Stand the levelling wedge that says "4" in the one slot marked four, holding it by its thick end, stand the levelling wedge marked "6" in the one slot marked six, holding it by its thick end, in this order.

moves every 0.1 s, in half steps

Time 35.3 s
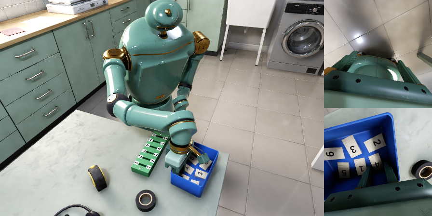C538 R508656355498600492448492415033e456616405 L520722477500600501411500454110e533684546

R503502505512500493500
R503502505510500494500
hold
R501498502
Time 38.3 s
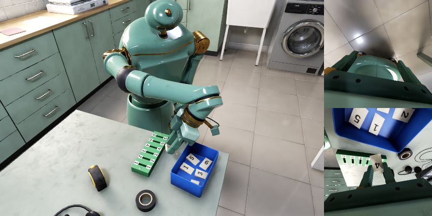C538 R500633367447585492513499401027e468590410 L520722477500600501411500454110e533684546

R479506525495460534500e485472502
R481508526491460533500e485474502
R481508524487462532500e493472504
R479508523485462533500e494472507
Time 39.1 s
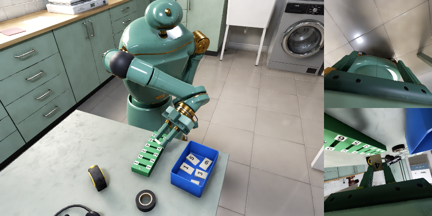C538 R491637377434546440567500426027e464577413 L520722477500600501411500454110e534683546

R481508524475460524500e504486507
R481508524473462522500e514488510
R481508524472464519500e522490512
R484506521475468516500
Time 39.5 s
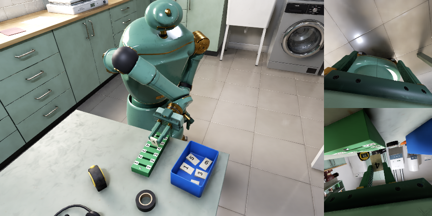C538 R488639382448525418584499446027e467575415 L520722477500600501411500454110e534683546

R487504517480474511500
R493502511490486506500
hold
hold
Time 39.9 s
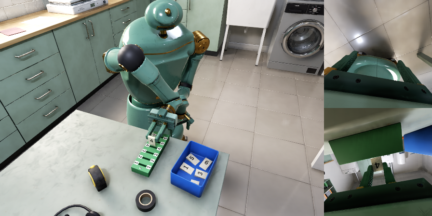C538 R486640385461512409592500460027e471574417 L520722477500600501411500454110e534683546

R502500501
R504504501
R505506503
R505506503
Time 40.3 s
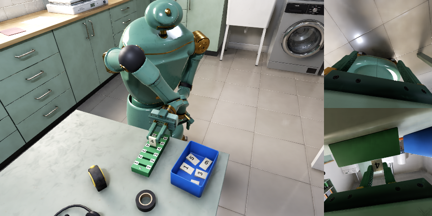C538 R487641385460512409592500460027e472575417 L520722477500600501411500454110e534683546

R501508502
R500510500
R500512500
R499516502
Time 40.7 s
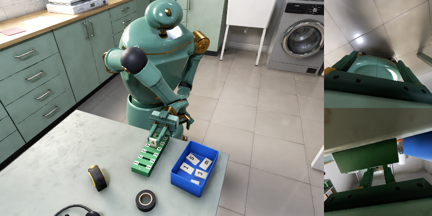C538 R487644385460512409592500460027e473577417 L520722477500600501411500454110e534683546

R499518502
R499516502
R499512502
R500508500
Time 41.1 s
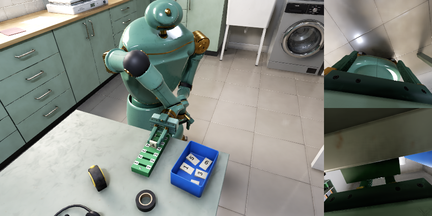C538 R487647385460512409592500460027e475580417 L520722477500600501411500454110e534683546

hold
hold
hold
R499498502500500500511
hold
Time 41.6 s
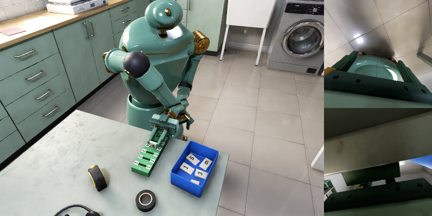C538 R487648385460512409592500460027e475580417 L520722477500600501411500454110e534683546

hold
hold
R500494500
R500484500
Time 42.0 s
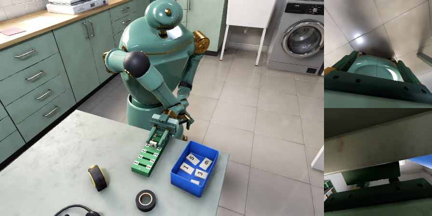C538 R487648385460512409592500460038e475580417 L520722477500600501411500454110e534683546

R499472502500498500500
R502462501500492500500e472476497
R507466498502480499468
R512478495507466498500
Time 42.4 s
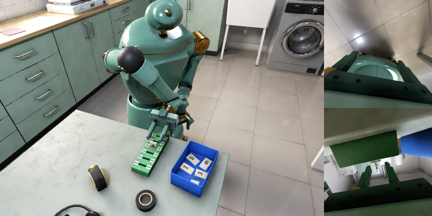C538 R488641385464512407593500464037e468575415 L520722477500600501411500454110e533684546

R520488495509454498500
R524492494509448498500
R520494493508448500500
R517492492506448500500
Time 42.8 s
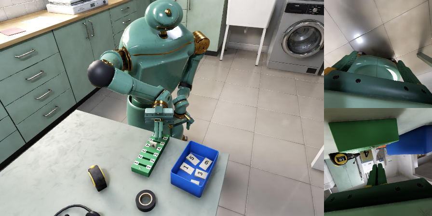C538 R492639383501521402600500501002e442585406 L520722477500600501411500454110e533684546

R519490493506448500500e376518506
R524492496508446502500e387500519
R526494497509444505500e386502530
R524496496509442505500e384512539
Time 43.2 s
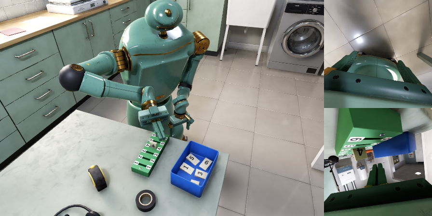C538 R496638381532525409594500533002e417588409 L520722477500600501411500454110e533684546

R523494498507442504500e389520545
R523494498507444506500e408526543
R524494496506444508500e425524540
R522496496506444508500e448520532
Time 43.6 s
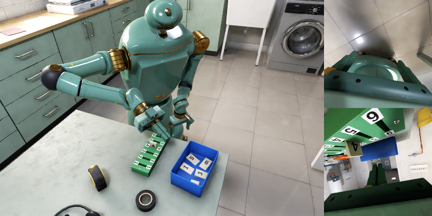C538 R501636380564532430574501567002e398592418 L520722477500600501411500454110e534683546

R520494495506444508500e471506521
R522494496506444508500e494482507
R522490496504448507500
R520488493503454505500
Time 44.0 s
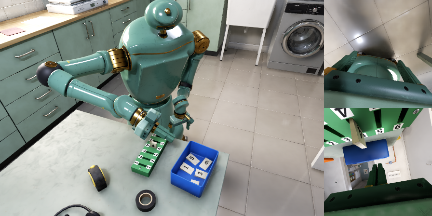C538 R506635379585540465537502593002e396588420 L520722477500600501411500454110e534683546

R517490492501458504500e540456488 L502500501
R516494494500456508500e538486481
R518498494501452513500e545504473
R524496496499452518500e560498469
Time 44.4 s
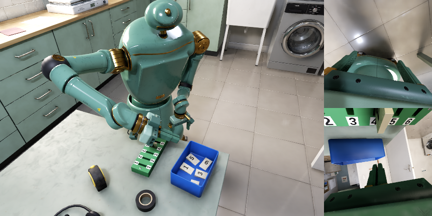C538 R510634377589545495504503600002e405583416 L520722477500600501411500454110e534683546

R526500495498456524500e575490468
R531500494494462531500e586480473
R531502492490466537500e593480477
R533504492487468540500e596482482
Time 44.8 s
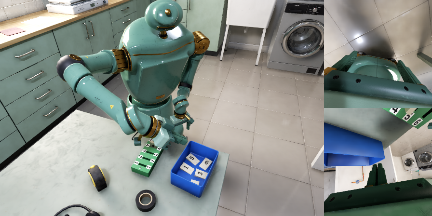C538 R516634375575564518474504596002e422580410 L520722477500600501411500454110e534684546

R533504492483468539500e599490487 Le501498502
R533502492479468538500e599498494
R532504490478468536500e600500498
R531504492476468535500e596504505
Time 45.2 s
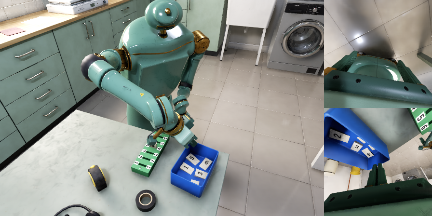C538 R523635373548585522450506586002e444579409 L520722477500600501411500454110e534683546

R533504492475468533500e595510509
R533500492471466530500e592504519
R531502492467466529500e588506520
R532506490466466528500e577508523
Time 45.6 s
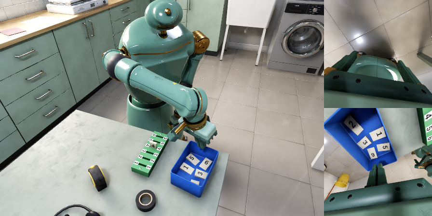C538 R529636371526596514431508572002e464580412 L520722477500600501411500454110e534683546

R532504490467468524500e568506524
R527502493472472519500e551504524
R518500494478480513500e531500515
R509500496488490507500
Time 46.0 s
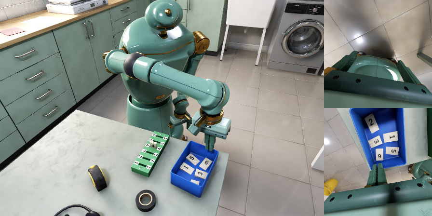C538 R536637369507600495415509552002e475581416 L520722477500600501411500454110e534683546

R502498501495496503500
R499500502
hold
R500500500
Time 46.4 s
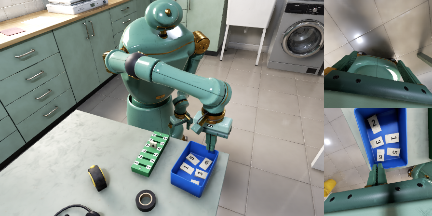C538 R536637369506600493414508550002e476581417 L520722477500600501411500454110e534683546

R502510501
R502522501501502498500
R502536499
R504544499
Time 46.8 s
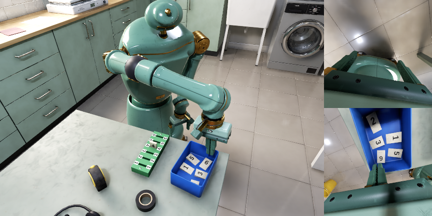C538 R537643368506600493415509551002e476584416 L520722477500600501411500454110e534683546

R506546500
R506540500
R504532501
R502524501
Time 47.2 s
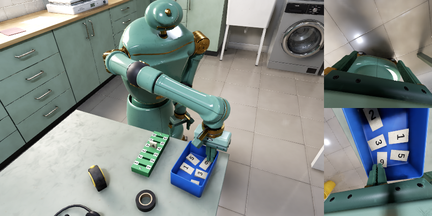C538 R538652368506600493415509551002e477589415 L520722477500600501411500454110e534683546

R501512502
hold
R500498500
hold
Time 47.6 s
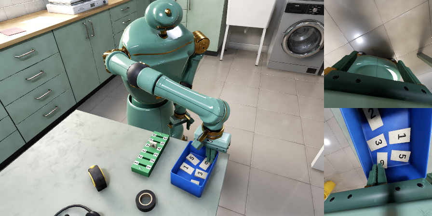C538 R538653368507600493415509551002e477590414 L520722477500600501411500454110e534683546

hold
R501498502
R504500501
R504504501
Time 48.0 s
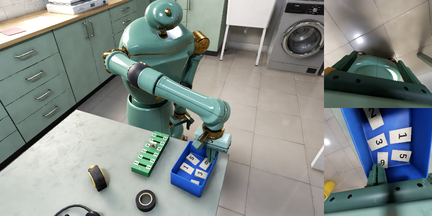C538 R539653368507600493415509551002e478590415 L520722477500600501411500454110e534683546

R504508501
R502506501
R500504500500500500508
hold
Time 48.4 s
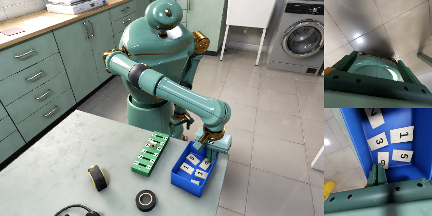C538 R539654368507600493415509551010e478591415 L520722477500600501411500454110e534683546

hold
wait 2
R495498503
R490494506501500502500
R485494508503500505500
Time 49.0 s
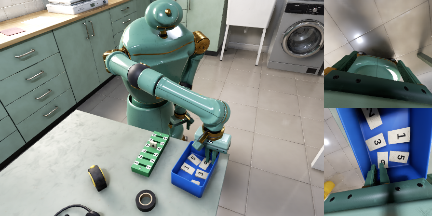C538 R538654369506600494415508551010e477590414 L520722477500600501411500454110e534683546

R482496512504500507527
R487498509
hold
hold
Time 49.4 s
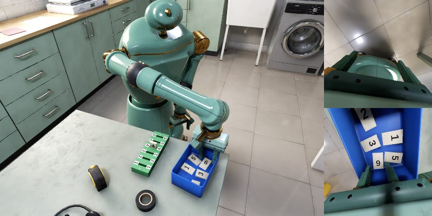C538 R536654370503600496414504551037e476589414 L520722477500600501411500454110e534683546

hold
R499502502
R499506502
R498508499
R498506499500500500492
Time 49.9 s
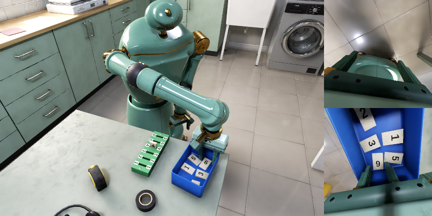C538 R536655370503600496414504551037e476590414 L520722477500600501411500454110e534683546

R498504501501502502500
R495502503504502507500
R495502505
hold
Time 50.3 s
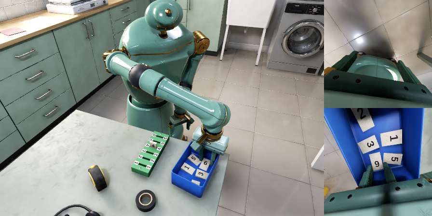C538 R535656370499600498415500552029e478591415 L520722477500600501411500454110e534683546

hold
hold
R499498502500500500493
hold
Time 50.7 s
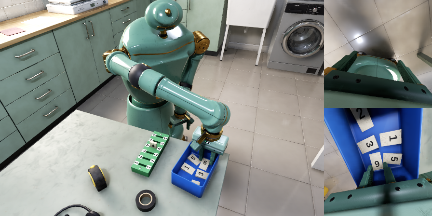C538 R535656371499600498415500552027e478591415 L520722477500600501411500454110e534683546

hold
hold
R500494500500500500495
R500486500
R499470502
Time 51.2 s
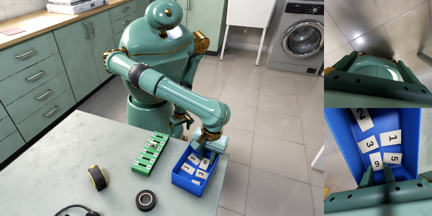C538 R535655370499600498415500552027e478591415 L520722477500600501411500454110e534683546

R501444504
R501428504
R501434504
R499456502
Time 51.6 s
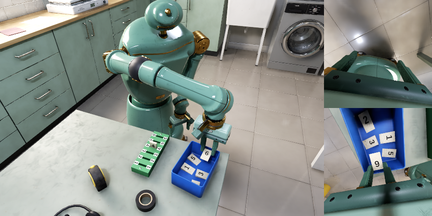C538 R535642371499600498415501552027e479585417 L520722477500600501411500454110e534683546

R500478500
hold
hold
hold
hold
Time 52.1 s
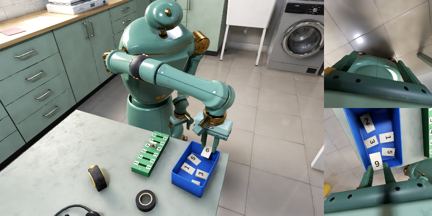C538 R535640371499600498415500552027e480584418 L520722477500600501411500454110e534683546

R495496503501510498500
R490494506503522497500
R485490510505536495500
R484488514507546496500
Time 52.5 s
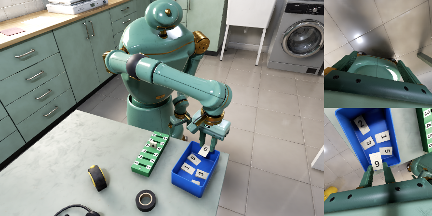C538 R534639372501600500424501565027e476582416 L520722477500600501411500454110e534683546

R482486514508552494500
R480488511506552493500
R480490513504552493500
R482492514505552491500
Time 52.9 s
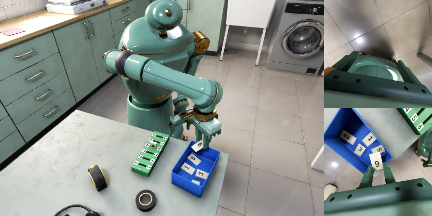C538 R530637374506600503450500587027e466578414 L520722477500600501411500454110e534683546

R482494514505552491500
R482496514505552491500
R482496514503552490500
R480494513500552492500
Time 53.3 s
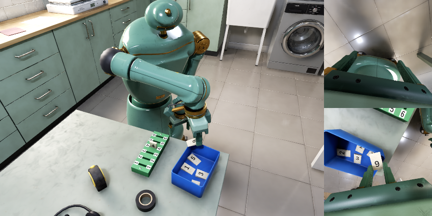C538 R526636377515599501492500600027e455575412 L520722477500600501411500454110e534683546

R480496511500552492500
R482496512500552492500
R482496514498552491500
R482496514496552491500
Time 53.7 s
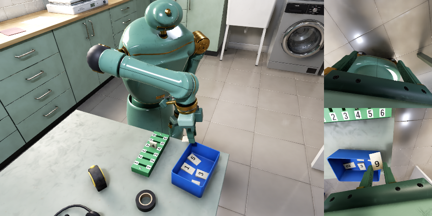C538 R522635380520598493530500595027e445572412 L520722477500600501411500454110e534683546

R480496513496552491500e461500498
R480498513496552493500
R482498512496552493500e469502500
R482496514496552493500e477498502
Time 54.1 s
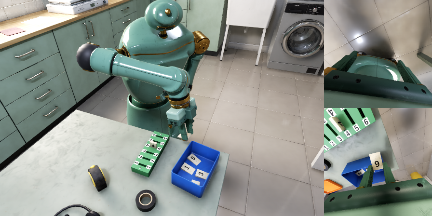C538 R518635382522596482564500577027e438571412 L520722477500600501411500454110e534683546

R482496514493552494500e484490506
R480496513491550495500e484494504
R479498515484546491500e479502501
R477504515476542487500e480506499
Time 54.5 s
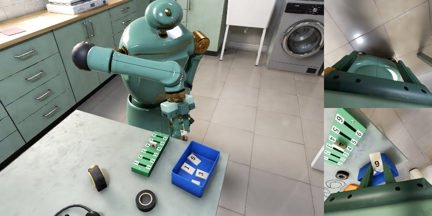C538 R514634385518593467588500548027e434570413 L520722477500600501411500454110e534683546

R475504516469538485500e484504500
R473504517464534486500e497492505
R472506519461534490500e516480509
R473504517459534491500
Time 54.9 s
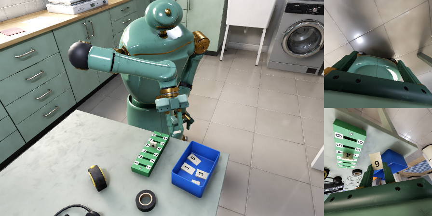C538 R508636389515579440597500523027e433569413 L520722477500600501411500454110e534683546

R473502517458534495500
R473504517459534497500
R474504518459534499500
R473504517458534501500
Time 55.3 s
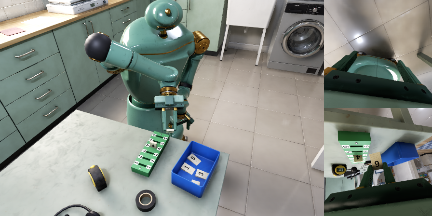C538 R503637393500557418600499499027e448563417 L520722477500600501411500454110e534683546

R472504519457534505500e629482545
R472504519458534509500
R473502517458536511500
R473504517460534510500
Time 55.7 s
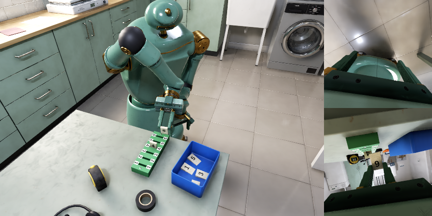C538 R497638396476529407597500475027e475563426 L520722477500600501411500454110e534683546

R479502515468528510500
R486502513479520509500
R492500508488510505500
R497500503495504503500
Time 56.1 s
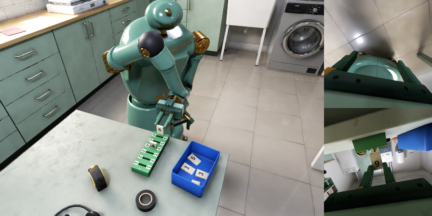C538 R494639399461511408592500461027e488568432 L520722477500600501411500454110e534683546

hold
hold
R498502499
R498506499501500498500
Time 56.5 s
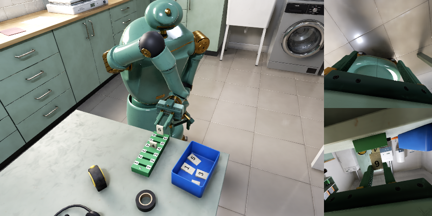C538 R493639399460510409592500460027e488569432 L520722477500600501411500454110e534683546

R498508499
R498510499501500498500
R498510501
R498510501
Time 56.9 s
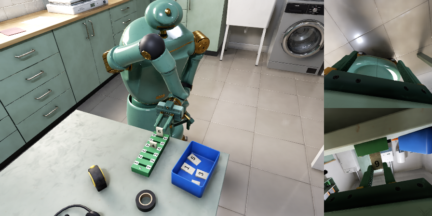C538 R493641399460511409592499460027e488571431 L520722477500600501411500454110e534683546

R499512502
R500514500
R500516500
R498518501
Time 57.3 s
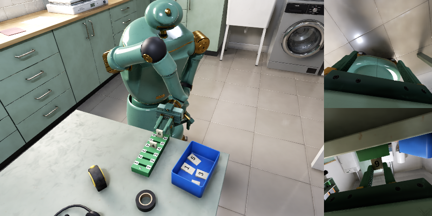C538 R493645399460511409592499460027e490574431 L520722477500600501411500454110e534683546

R499514502
R500508500
hold
hold
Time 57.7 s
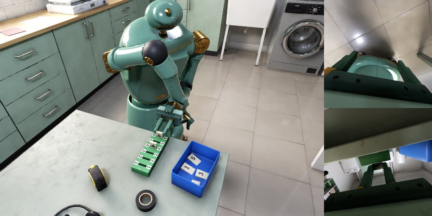C538 R493647399460511409592499460027e491575430 L520722477500600501411500454110e534683546

R499500502502500501511
hold
hold
hold
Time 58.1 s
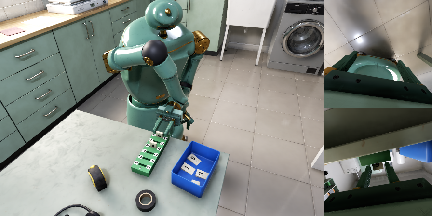C538 R493647399460511409592500460038e491575430 L520722477500600501411500454110e534683546

R500496500
R500490500
R499480502
R499466504
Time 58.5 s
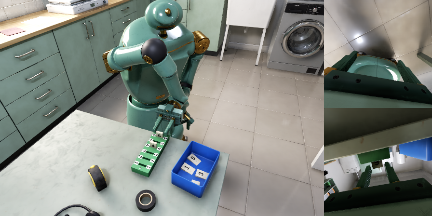C538 R493645399460511409592500460038e490574431 L520722477500600501411500454110e534683546

R502456507
R507452519
R513452530
R511458530
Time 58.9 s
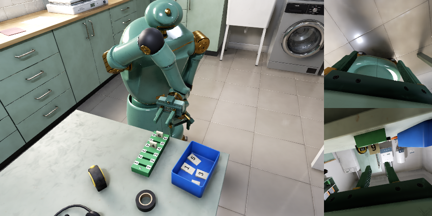C538 R495635402460512409592499460038e487565435 L520722477500600501411500454110e534683546

R508470523
R505484514
hold
hold
